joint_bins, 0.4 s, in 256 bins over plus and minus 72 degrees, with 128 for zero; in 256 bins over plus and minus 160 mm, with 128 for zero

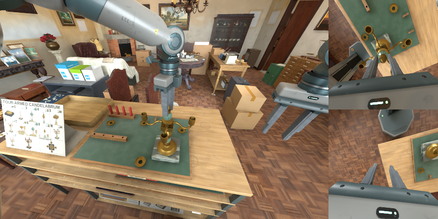R joints 140 69 -116 126 116 -98 84, 417 -378 1148, 0 0 -100, 49 87 0, 46. L joints 139 10 -124 101 -43 65 130, 522 2 1154, 1 0 -100, 90 -43 1, 38. Torso joints 705. Base. Camera 142 1 1444, 80 3 -60, 4 -100 0

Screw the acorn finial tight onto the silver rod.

128 128 128 128 128 128 128 92 127 128 129 128 127 129 125 0 128 128 128 128
